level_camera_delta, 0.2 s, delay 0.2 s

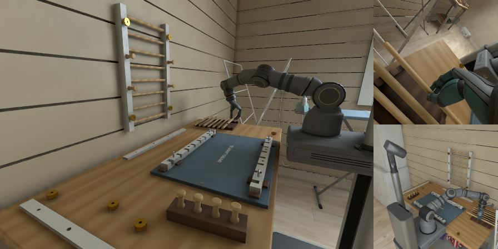R 305 248 1168, -24 97 10, 88 26 -39, 7, tips 13 30 104, 18 50 106, 4 50 105. Base. Camera 309, 0 24 97, 100 0 0

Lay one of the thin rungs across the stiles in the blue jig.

R478475400498451492493t501513496i500494498m500495498 B500500500
